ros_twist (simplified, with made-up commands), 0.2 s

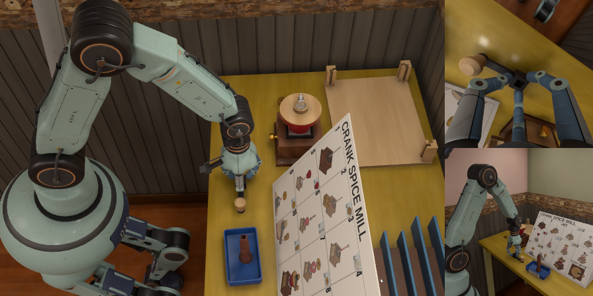R 352 93 827, -1 0 -100, -11 99 0, 30, tips 0 -21 147, 21 11 147, -21 11 147. Base. Camera 484 -588 1925, -14 57 -81, 99 12 -8

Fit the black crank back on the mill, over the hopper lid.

twist: {linear: {x: 0.000, y: 0.000, z: 0.000}, angular: {x: 0.00, y: 0.00, z: 0.00}}
gripper: {position: 0.019}
thumb: {thumb_x: 0.000, thumb_y: 0.008, thumb_z: -0.009}
index: {index_x: -0.039, index_y: -0.025, index_z: -0.013}
middle: {middle_x: 0.039, middle_y: -0.021, middle_z: -0.012}
cmd_vel: {linear: {x: 0.000, y: 0.000}, angular: {z: 0.00}}
